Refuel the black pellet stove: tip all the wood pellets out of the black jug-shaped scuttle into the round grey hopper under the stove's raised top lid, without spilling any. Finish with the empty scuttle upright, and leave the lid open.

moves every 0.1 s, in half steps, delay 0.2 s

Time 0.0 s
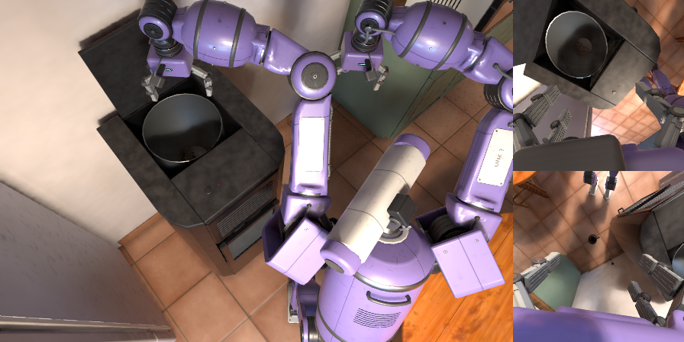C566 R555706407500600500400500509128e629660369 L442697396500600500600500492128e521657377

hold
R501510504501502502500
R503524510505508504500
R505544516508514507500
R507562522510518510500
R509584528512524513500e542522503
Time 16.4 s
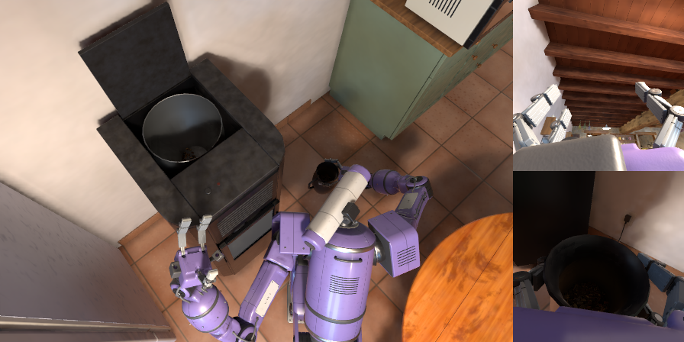C566 R578960454413536534536500593120e669871396 L461712298535410524534489407128e474836248

hold
hold
hold
hold
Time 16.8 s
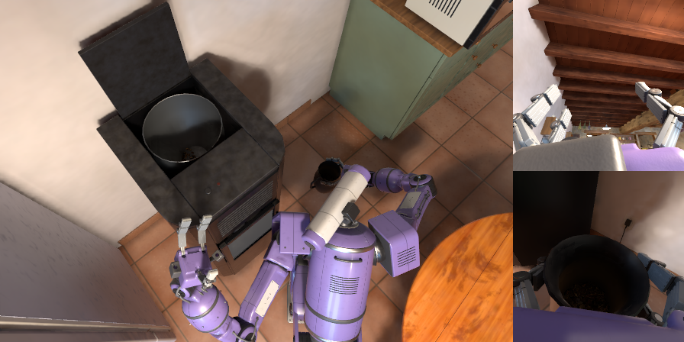C566 R579958454412535532534499594120e669870396 L461712298535410524535489407128e474836248

hold
R500492500
hold
hold
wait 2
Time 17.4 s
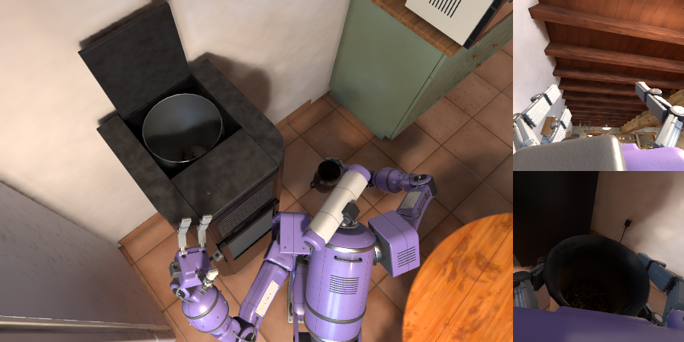C566 R579957454412535532534500594120e669870396 L461712298535410524535489407128e474836248

R500492500 L500498497
R500486500e502490499 L500492497e500490497
R500480500e500482497 L500484497e500482497
R502474499e502476499 L500478497e499476496
R502468499e502470499 L499474498e499472496
R500458500e500462497 L499466496e496466495
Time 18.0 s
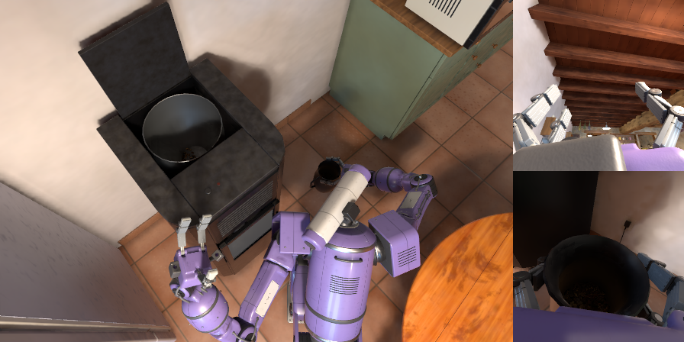C566 R579955454412535532534500594120e669868395 L461710298535410524535489407128e474834248

R500450500e498454497 L498460494e495460494
R500446500e498450497 L498454494e494454492
R501442502e499446496 L499450496e492450493
R501448502500500500500e495450496 L499454496e491456492
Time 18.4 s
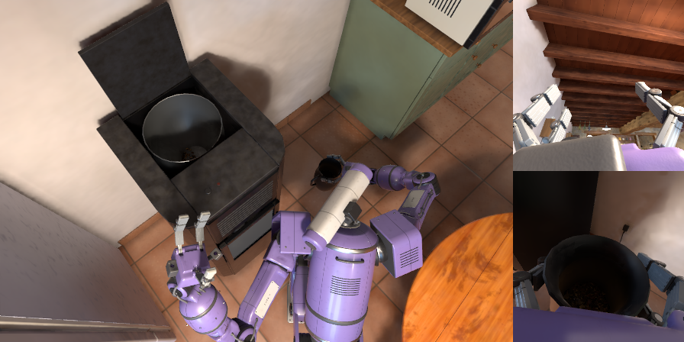C566 R579947454412535532534500594120e669861395 L461702297536410524535489407128e474826246

R502452499e492452496 L501458494e491458492
R500452497e492452493 L499458496e493458490
R501450502e491452494 L500458497e491458492
R502452503e489452496 L499460496e491460492
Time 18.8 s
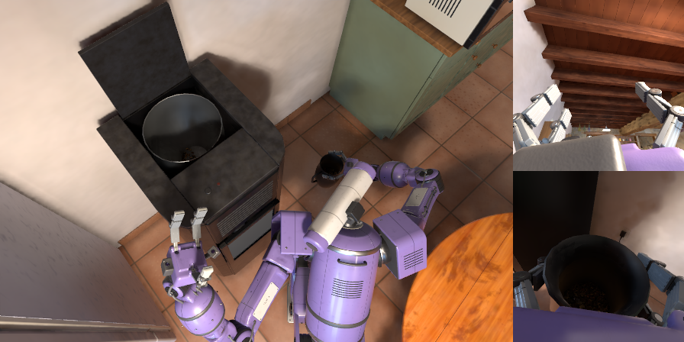C566 R579936454412534532534500594120e668848393 L461691297536410524534489407128e472813244

R500458500e488456494 L499464498e491462492
R500456500e488454494 L499462498e491460492
R502454499e490452493 L500458497502500499500e491456492
R502454499e490452493 L500458497e491458492
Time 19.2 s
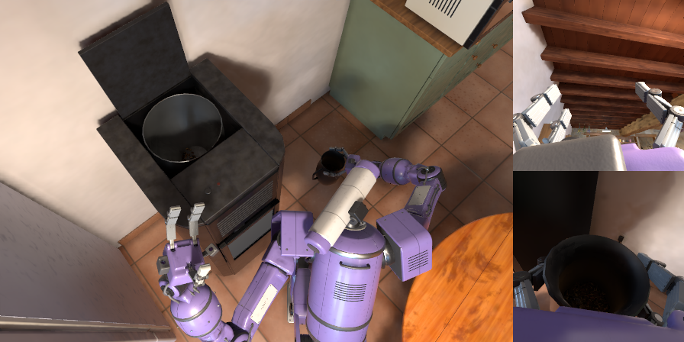C566 R579926455412534532534499594120e665838392 L460682296535410524534489407128e469805242

R500454497e490452493 L500458497e490458493
R501454502e488454494 L499460498e490460493
R501456502e488454494 L500462497e491460492
R502454499e491454494 L500460497e490458493
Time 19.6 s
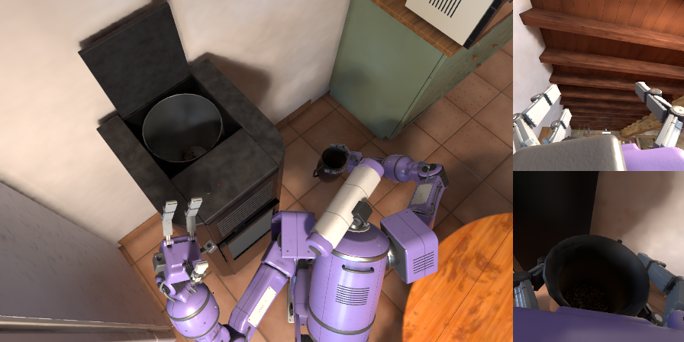C566 R579917455412534532534500594120e662829390 L460672296535409523534489407128e467795240

R502454499e491454494 L499460498e490458493
R500456500e488456494 L499460498e490460493
R500456500e488454494 L499458498e489458496
R502454499e491454494 L500460500e489458496
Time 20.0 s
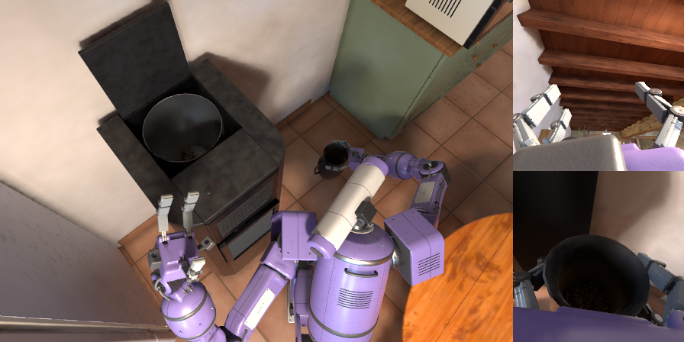C566 R579908455412534532534500594120e659820389 L460664296535409523534489407128e465786239

R500452500e492452496 L502458499e489458496
R500456497e494456495 L500460497e490458497
R502456499e494458495 L499462498e492460496
R502456499e492456496 L500460500e490458497
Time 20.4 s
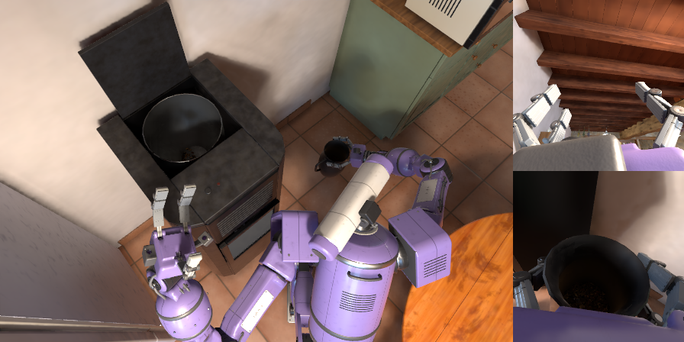C566 R579898455412534532534500594120e657810387 L461654296535409523534489407128e463777238

R500454500e490456497 L502460499e490460497
R500456500e492456496 L500458497e490460497
R502454499e495456496 L499458498e492458499
R500454500e495456496 L499458498e492458499
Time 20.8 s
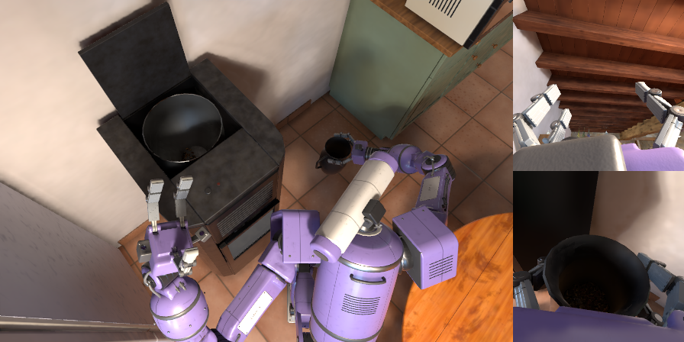C566 R579890455412534532534500594120e655802386 L461646297535409523534489407128e461769237

R501454502e495456496 L499460498e490460500
R500452500e498454497 L499458498e490458500
R502454499e498454497 L500458497e490460500
R502454499e496456498 L500458497e490460500
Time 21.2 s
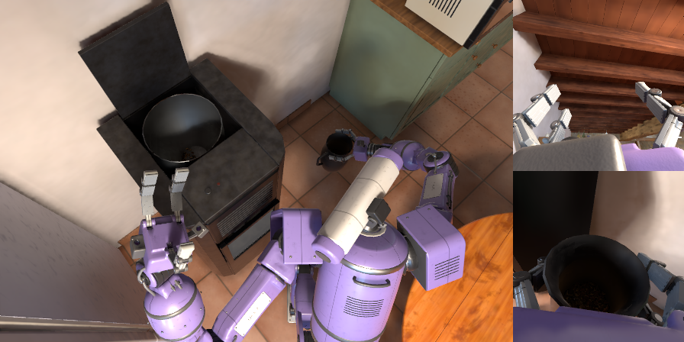C566 R579882455412534532534499594120e653795385 L460637297535409523534489407128e459762237

R502454499e495456496 L502460499e492460499
R500452500e496452498 L500456500e490458500
R500454500e496456498 L499458498e491460502
R502456499e498458497 L499460496e491462502
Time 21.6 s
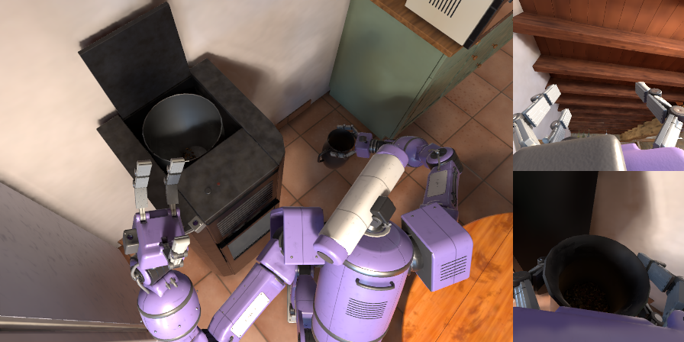C566 R579873455412534532534500594120e652786384 L461628297535409523534489407128e457753237

R502456499e496458495 L500460497e491462502
R500458497e492460496 L499462498e490464500
R499464498e486464495 L500468500498500501500e490468500
R499472498e486472495 L500476500e491476502
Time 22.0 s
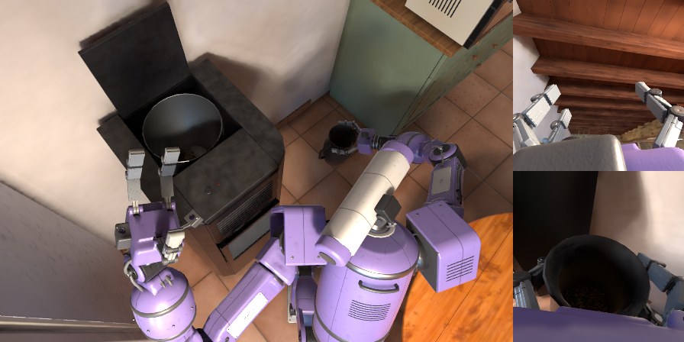C566 R579863455412534532534499594120e650775383 L461618297535409523534489407128e455742237

R500480497e492478496 L500482500e493482500
R502486496e497488500 L500488500
L500492500
hold
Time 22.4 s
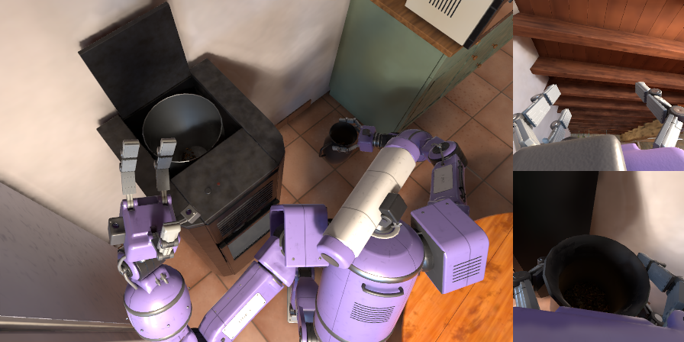C566 R578858455412534532534500594120e648772382 L461613298536410524534489407128e453739237

hold
L499500496
hold
hold
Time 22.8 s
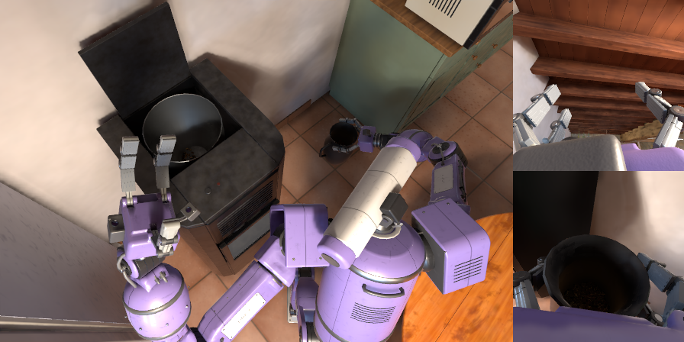C566 R579858454412534532534500594120e648772382 L461612298536410524534489407128e453738238

R501482502e501484502 L500492493e495498504
R501464504e496468501 L499476488502500499500e488488507
R500444507e493450498 L498460487e483472508
R500436503502500499500e494442495 L499452488e480462507
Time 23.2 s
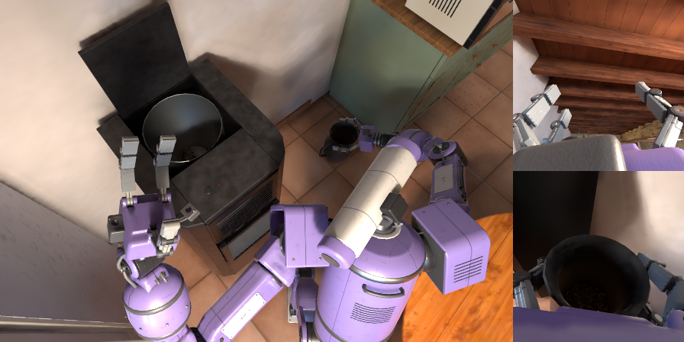C566 R579856455412534532534500594120e647769382 L461611298536410524534489407128e451737238

R502438499e492442493 L500448493e479458508
R503450498e484454489 L500452497e479460508
R502466496e472472486 L501464504e479466508
R500488493497500500500e463494480 L500478510e480478507
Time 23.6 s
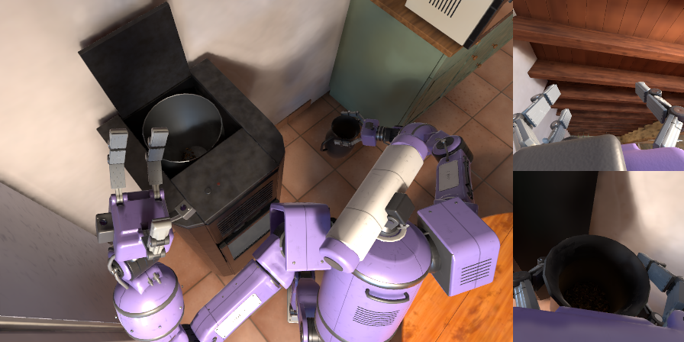C566 R579843456412534533534499594120e645758380 L460600296535409523534489407128e447728240

R500502493e473510488 L498492511e486492508
R500506493e493508498 L499500506498500501500e495500504
R502498499e506498505 L502500499
Re508490507 L501498492500500500500
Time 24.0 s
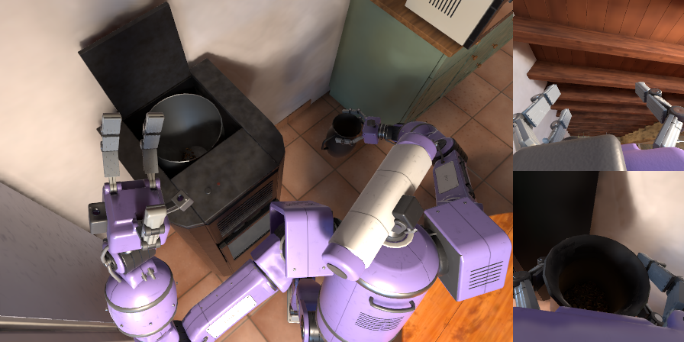C566 R579842454412534532534500594120e639759377 L460597299535410524534489407128e444726242

hold
R494488502
R486480508
R474466515500498500500
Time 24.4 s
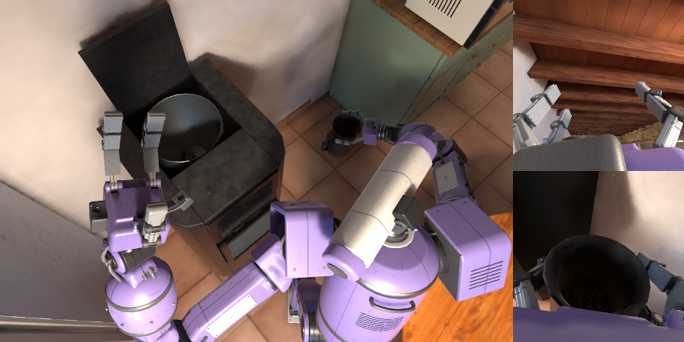C566 R579842454412534532534500594120e639759377 L461596298536410524534489407128e444726242

R460456517
R446444521500496500500
R435432523500496500500
R428422524499496498500
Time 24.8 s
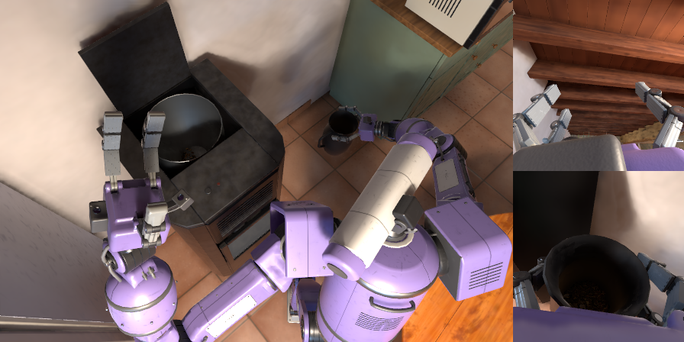C566 R571836458412534531533500594120e637752381 L461596298536410524534489407128e444726242

R424418519499496498500
R425418513
R426418508500498500500
R427416502500500500500
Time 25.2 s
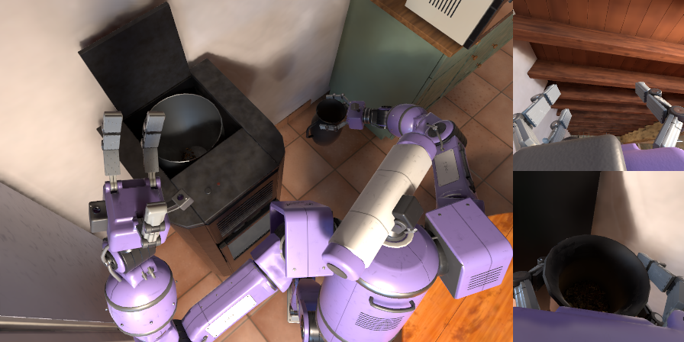C566 R555820462411535529531500595120e632739387 L461596298536410524534489407128e444726242

R428414497500504500500
R428416487500506500500
R434416475500510500500
R444414465500512500500
